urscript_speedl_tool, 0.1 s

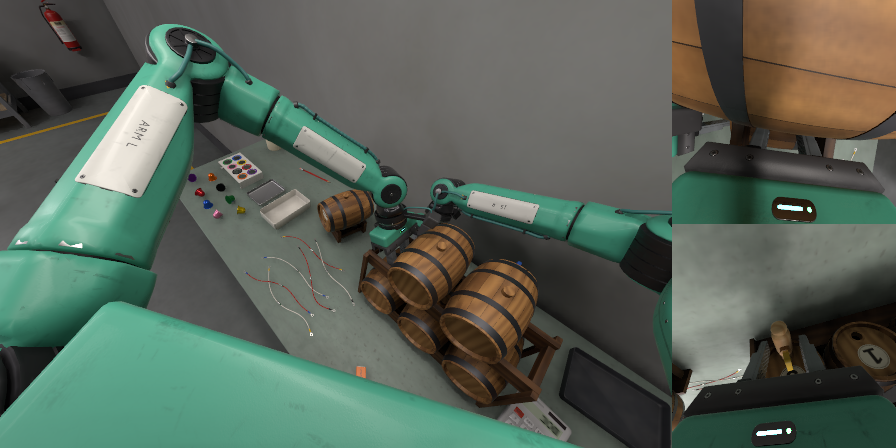R 241 608 382, -25 88 -40, 67 -14 -73, 44. L 157 513 306, 27 91 -31, -74 -1 -68, 34. Base. Camera 681, 0 77 64, 100 0 0

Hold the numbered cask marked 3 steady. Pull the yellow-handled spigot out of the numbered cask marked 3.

speedl(in_tool([-0.003, -0.003, 0.010, -0.01, -0.02, -0.01]), a=5) # right
rq_move(246) # right
speedl(in_tool([-0.008, 0.003, 0.016, 0.00, 0.00, 0.00]), a=5) # left
rq_move(249) # left
set_base([0.000, 0.000, 0.00])
